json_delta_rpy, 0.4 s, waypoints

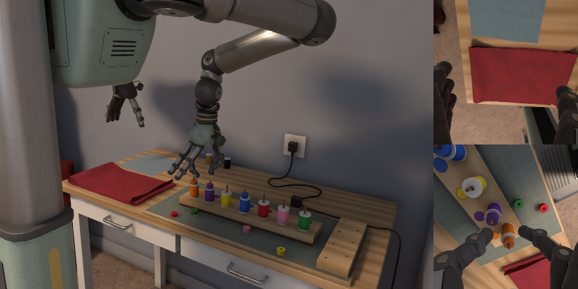R 375 -102 139, 0 3 -100, -91 41 1, 31, tips 0 -25 145, 23 100 132, 0 24 147, -23 97 134. L 480 319 213, 0 0 -100, 0 -100 0, 126, tips 0 76 145, 23 -74 147, 0 -74 147, -23 -74 147. Base. Camera -423 -632 501, 82 50 -28, 53 -85 3

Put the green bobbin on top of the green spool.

{"right": {"position": {"x": -17.0, "y": 8.3, "z": -15.7}, "rotation": {"roll": 0.8, "pitch": -0.8, "yaw": -17.0}, "thumb": {"thumb_x": 0.0, "thumb_y": 0.1, "thumb_z": -0.1}, "index": {"index_x": 0.0, "index_y": 3.6, "index_z": -3.5}, "middle": {"middle_x": 0.0, "middle_y": -0.5, "middle_z": -0.1}, "ring": {"ring_x": 0.0, "ring_y": 5.8, "ring_z": -4.9}}, "left": {"position": {"x": 0.0, "y": -0.2, "z": 0.0}}, "base": {"forward": 0.1, "left": 0.0, "turn_left": 0.0}}
